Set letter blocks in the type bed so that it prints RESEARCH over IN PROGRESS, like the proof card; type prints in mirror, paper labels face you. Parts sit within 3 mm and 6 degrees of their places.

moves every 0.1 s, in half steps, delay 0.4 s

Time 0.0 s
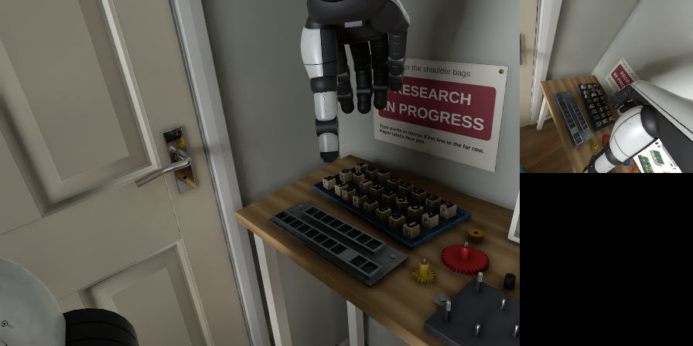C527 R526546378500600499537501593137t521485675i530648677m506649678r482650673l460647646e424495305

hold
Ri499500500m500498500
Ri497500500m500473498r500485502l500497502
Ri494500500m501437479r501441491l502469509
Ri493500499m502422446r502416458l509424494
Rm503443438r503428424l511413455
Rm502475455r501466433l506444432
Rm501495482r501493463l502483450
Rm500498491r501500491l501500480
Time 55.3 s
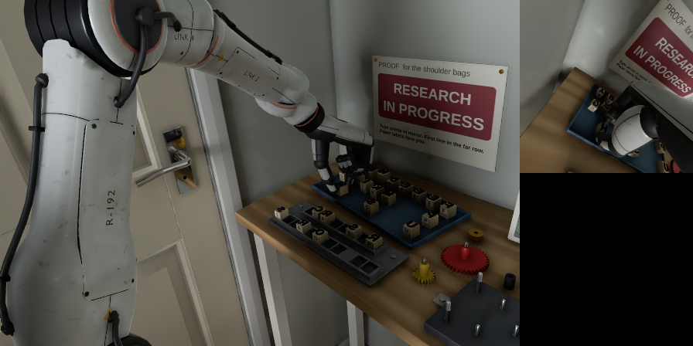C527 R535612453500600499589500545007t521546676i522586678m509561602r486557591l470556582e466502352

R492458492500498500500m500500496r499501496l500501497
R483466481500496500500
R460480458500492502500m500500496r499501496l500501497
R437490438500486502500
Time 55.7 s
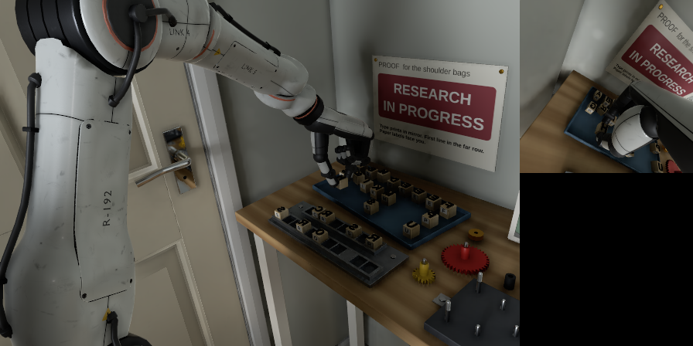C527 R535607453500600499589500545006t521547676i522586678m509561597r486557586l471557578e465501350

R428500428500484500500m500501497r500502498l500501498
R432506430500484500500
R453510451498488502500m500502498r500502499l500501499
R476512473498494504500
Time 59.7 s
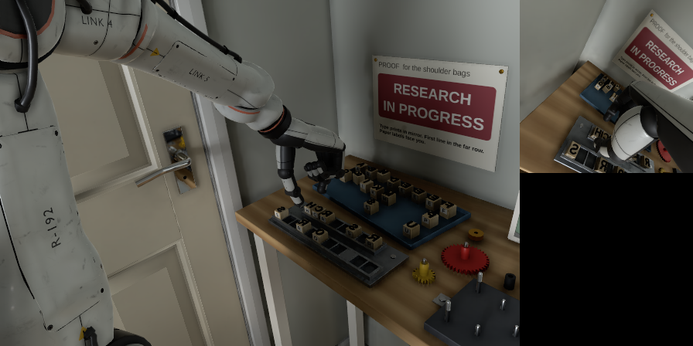C527 R516603435499600499583501556024t521535676i522598678m509562605r486557594l470556584e453493328

R573502594512510505500
R564506580510510503500
R543510553508506500500
R521512527508504498500
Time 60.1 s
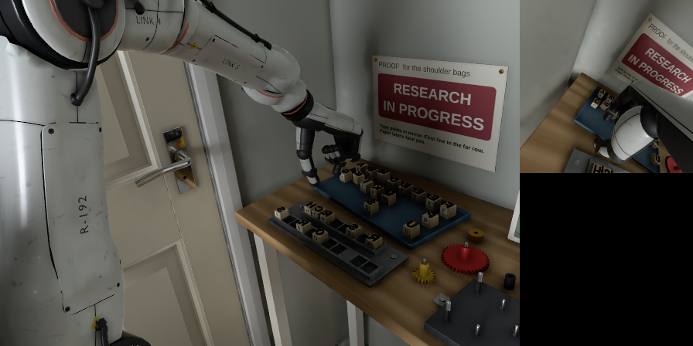C527 R529602452495600505586502551024t521535676i522598678m509562605r486557594l469555585e460496340

R508508508
R500506500
hold
hold
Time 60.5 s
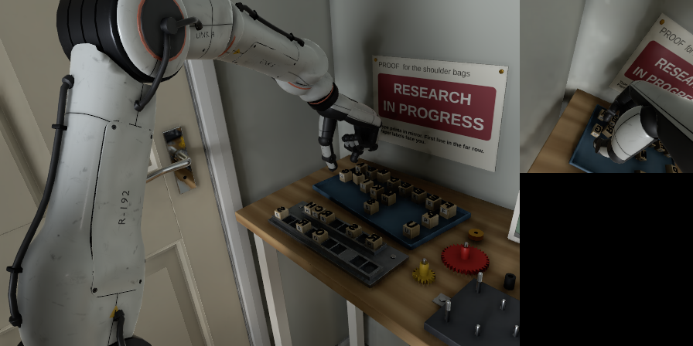C527 R540605467492599509588503547024t521535676i522598678m509562605r486557594l469555585e470505356

hold
R500508500t500502500i499498500
R500516500t500504500i499496500
R500524498
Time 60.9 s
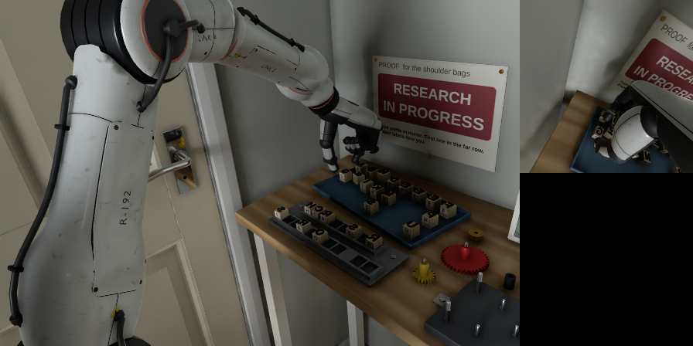C527 R541606468493599511589501546024t521535676i522598678m509562605r486557594l469555585e471505356

R500522498t500506500i500493500
R500516498500500500500t500510500i501489500
R498510498t500510500i501489500
Rt500508500i501494500
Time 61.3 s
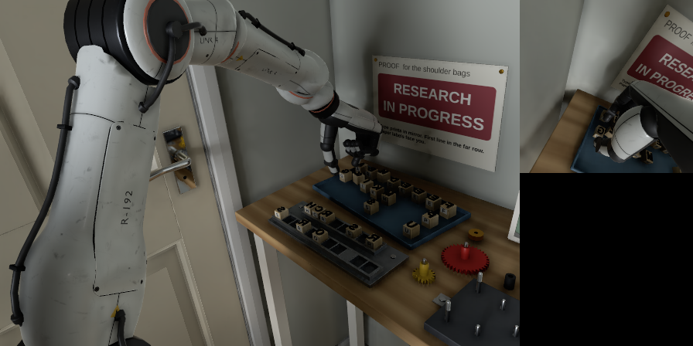C527 R541609468493599512589501546021t521537676i521596678m509562605r486557594l469555585e471506357

Rt500499500i500497499
R500500498t500504498i501493497m500500498r500500497l501501498
Rt501509497i502488496m500499495r500500496l501501496
R500498498t501512496r500500496
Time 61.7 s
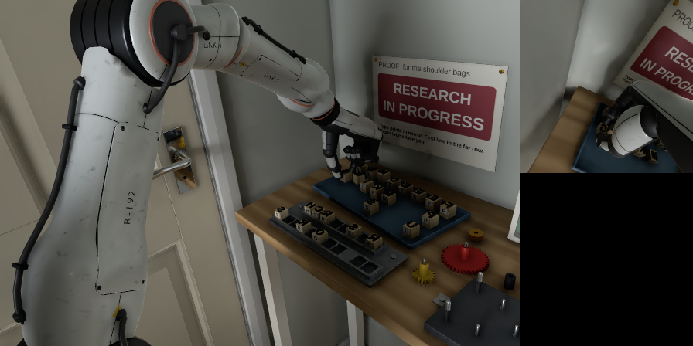C527 R541612468493599511589501546008t521545677i522587679m509562605r486557594l469555585e472507358

R500488498t501513496m500500495r500500496l501501496
R498476498t501512497i501489497m500500495r500500496l501501496
R498464498r500500496
R498458498m500500496r500501496l500501497
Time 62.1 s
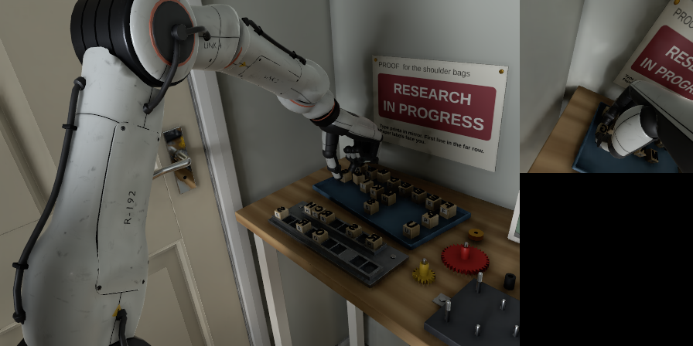C527 R541612468493599511589501546008t521544676i523585678m509561602r486557591l470556582e472507358

R496458492m500500496r500501496l500501497
R489466477500498500500
R475478445500494500500m500500496r499501496l500501497
R459490414500492500500
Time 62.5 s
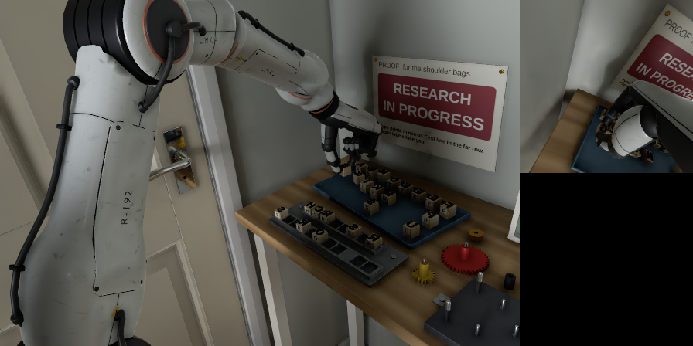C527 R541607468493599512589501546007t521545676i522585678m509561597r486557586l470557578e471506357

R446496389500492500500m500501497r499501497l500501497
R441500374498492502500t502512497m500502498r500502498
R435500366498490502500
R435500368498490502500
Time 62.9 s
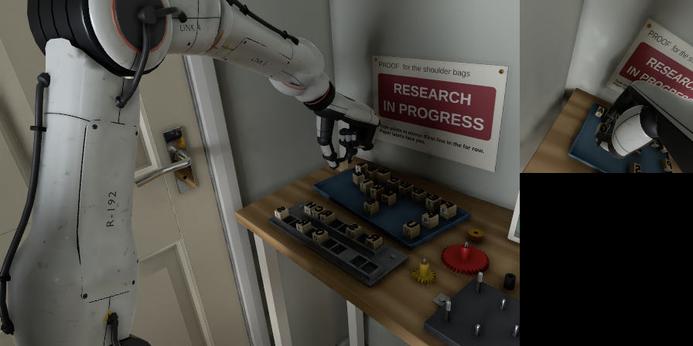C527 R536601460493599511588500548007t521545676i522585678m509562592r486558582l470559574e467501350

R443504381498490502500
R453508401496492504500
R468512434496494504500
R484512467
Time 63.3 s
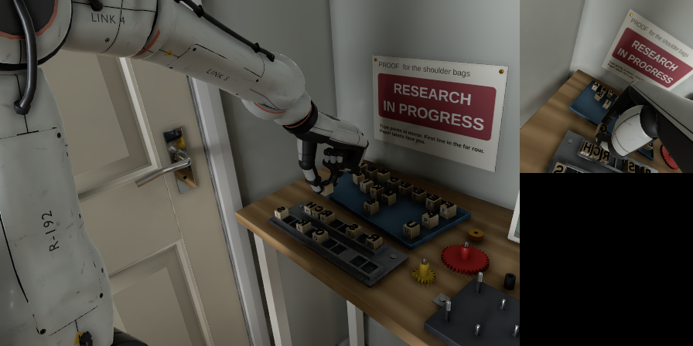C527 R523601433494599512584499554008t522545676i522585678m510564590r486560579l469559572e455493327

R495512488
R498508496
hold
R500500500
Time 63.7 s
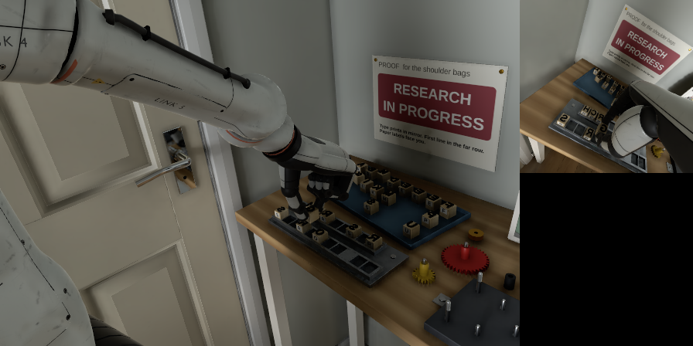C527 R514602415493599512581499558008t522545676i522585678m510564590r486560579l469559572e443492309

hold
hold
R502508500
R502516500
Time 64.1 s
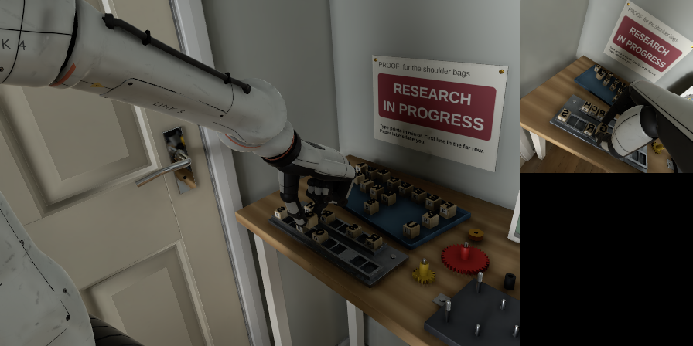C527 R513604414492599510581501558008t522545676i522585678m510564590r486560579l469559572e443492308

R500522498500502500500
R500522498
R500520500
R502518500t501509498i501492498m500500499r499501500
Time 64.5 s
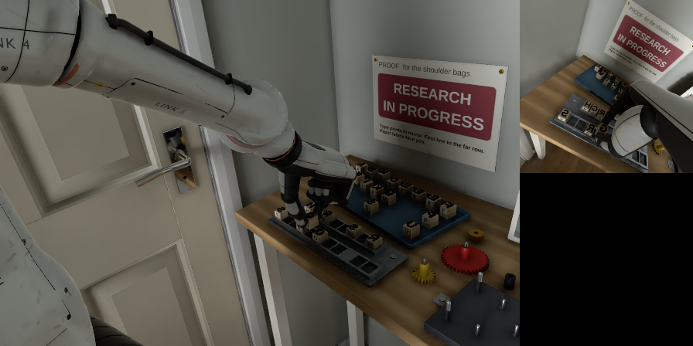C527 R514605414492599510581501559008t522545676i522585678m510564590r486560579l469559572e443492309

R500512500t500503499i500497499r500501500
R500508498t500499500i500501500m500500501r500499500
R500504498t500498500i500501500m500500501r500499500
Rt500498500i500502500
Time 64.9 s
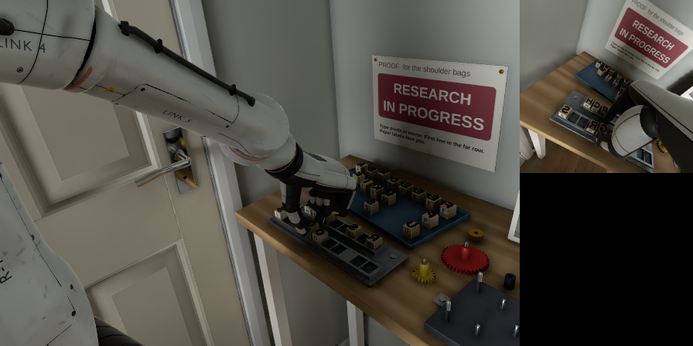C527 R514610414492599510581501558008t522545676i522585678m510564590r486560579l469559572e445492312

Rt500498500i499502500
Rt500495500i499507500m500499502r500500502l500499502
Ri499507500m500497505r500497504
Rt500497500m499499505r500498508l500499506
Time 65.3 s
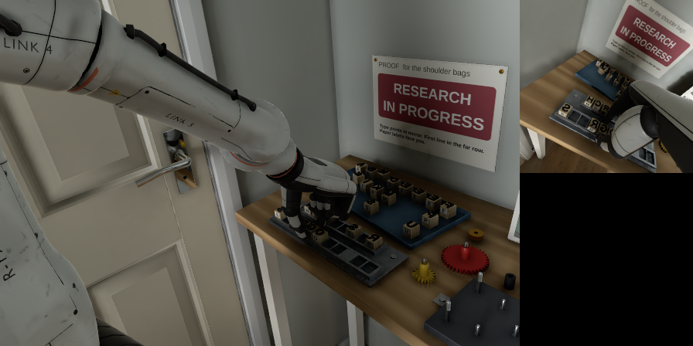C527 R514612414492599510582501558011t522543676i522587678m510564590r486559580l469559572e446492313

Rm499499510r500499506l502496506
Rr500500504l501498508
Rm500500507r500500503
R500496500r500500503l500501504
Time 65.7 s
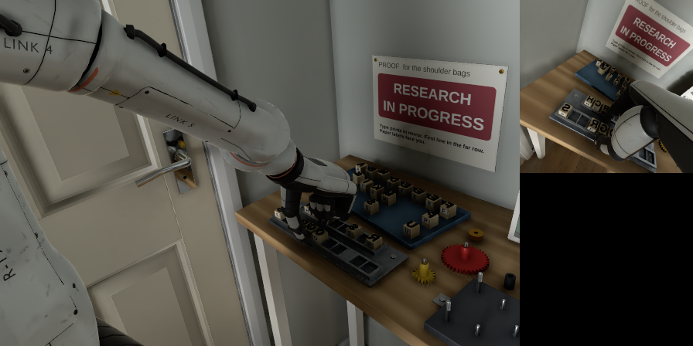C527 R514612414492599510582501558018t521539676i521594678m510562594r486558582l469558574e446492313

R500488500i500499500m500500503r500500503
R500478500t500497500i500503500m500501503r500500503l501500502
R500468498r500500503
R502464500
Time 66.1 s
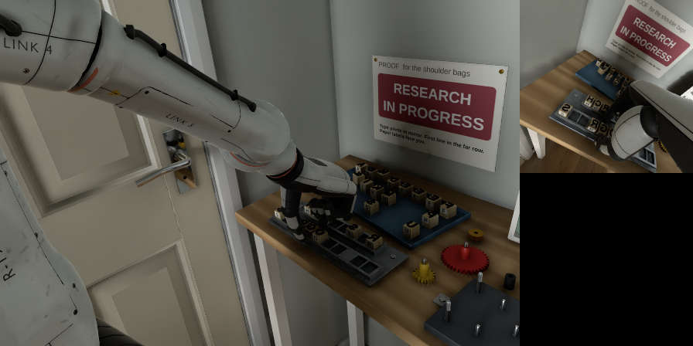C527 R514612414492599510582501558019t521538676i521595678m509561602r486557589l469556582e446492313

R508466508
R519476521498502498500
R540488544496504498500
R560496568494506498500
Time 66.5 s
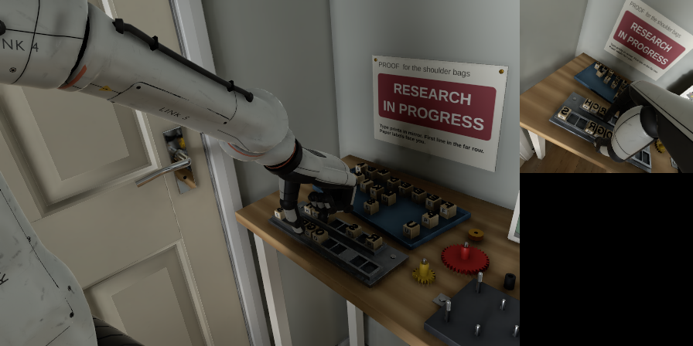C527 R514606414492599510582501558023t521536676i521598678m509562605r486557593l470556584e444492310

R575500584492506496500
R581498593492508494500
R585498595492508492500
R583500591494508492500
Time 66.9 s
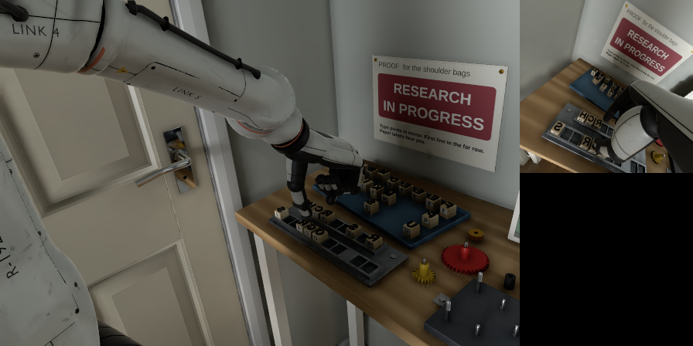C527 R520602421493599508583501556024t521535676i521598678m509562605r486557593l470556585e447492314

R574502580494508494500
R557506563496506494500
R534510538
R517512517502502494500
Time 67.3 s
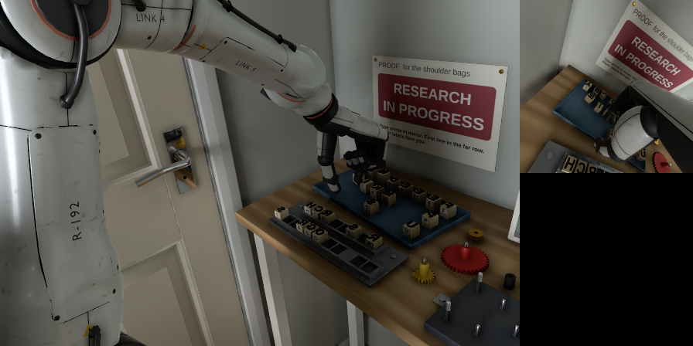C527 R538602441496600501586502551024t521535676i521598678m509562605r486557593l470556585e461495336

R508508504
R500506500
hold
R498500498500500500500
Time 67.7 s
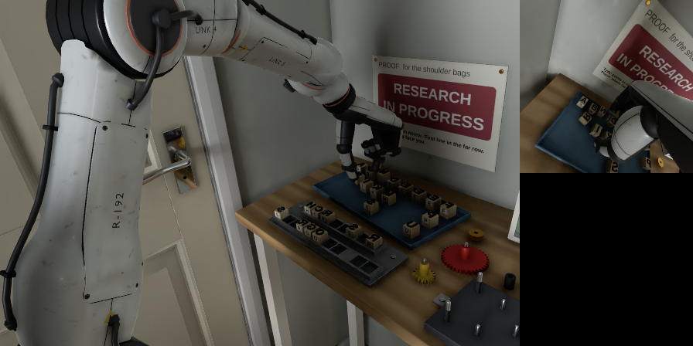C527 R549605452498600498588502548024t521535676i521598678m509562605r486557593l470556585e471503351

hold
hold
R500508498t500504500i500495500
R500518500500502500500t500505500i500494500
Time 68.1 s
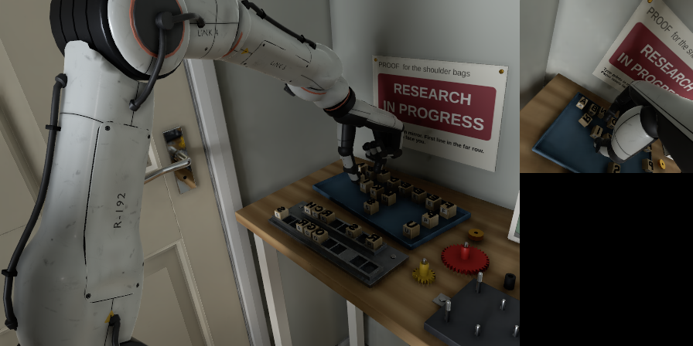C527 R550606453500600499588501548024t521535676i521598678m509562605r486557593l470556585e471503352

R500522500i500494500
R498520500t500506500i500494500
R498518498t500510500i500494500
R500512498i500494500
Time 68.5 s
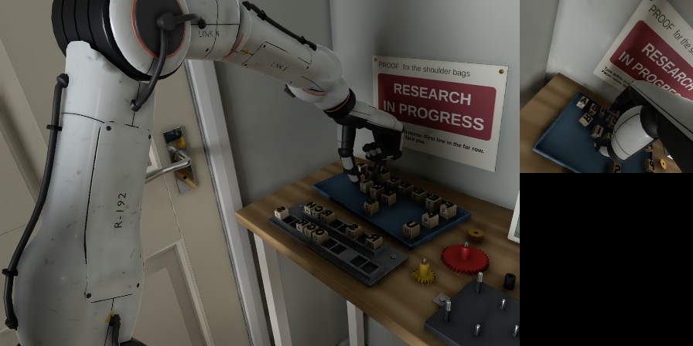C527 R550607453499600499588501548021t521537676i521596678m509562605r486557593l470556585e471503352

R500504498t500503500i501494500
Ri500495499
Rt500505498i501491497m500500497r500500498l500500498
Rt501511497i501489496m500499495r500500496l500500496
